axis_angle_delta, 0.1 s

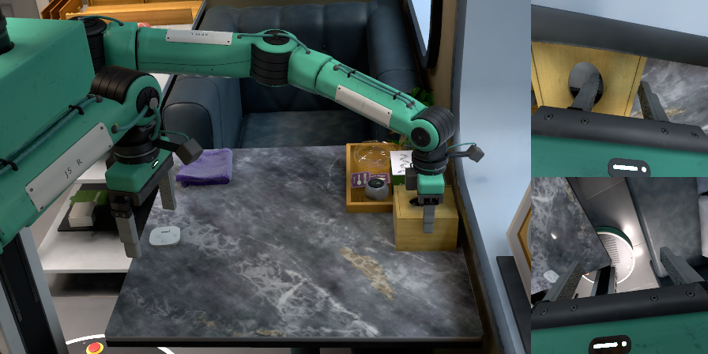R 448 -224 1090, 0 0 -100, 0 -100 0, 110. L 796 249 821, 0 0 -100, 21 -98 0, 56. Camera 908 -956 1683, -30 79 -53, 95 31 -8

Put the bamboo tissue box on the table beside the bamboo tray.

right position: 0.0 0.0 0.0; rotation: -0.55 0.04 -0.83 0.1
left position: -0.3 -0.1 2.4
